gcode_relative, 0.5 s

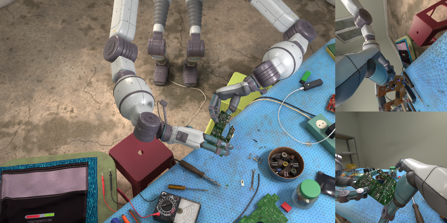R 991 164 119, -29 68 -67, 59 68 44, 119, tips 23 -43 133, 29 156 134, 6 150 136. L 894 192 111, 88 -31 -35, 37 92 12, 0, tips 20 -53 151, 30 -63 155, 7 -63 155. Camera 1746 44 1397, -56 -3 -83, -6 100 0

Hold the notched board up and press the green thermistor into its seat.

T1 G91 G1 X-2.5 Y10.3 Z-7.7
T1 M100 (thumb) 0.1 7.7 5.6
T1 M100 (index) 0.2 -6.6 6.1
T1 M100 (middle) -0.4 -6.6 7.0
T2 G91 G1 X0.0 Y0.1 Z0.0
T2 M100 (thumb) 0.4 0.9 -0.8
T2 M100 (index) 0.5 -1.2 0.7
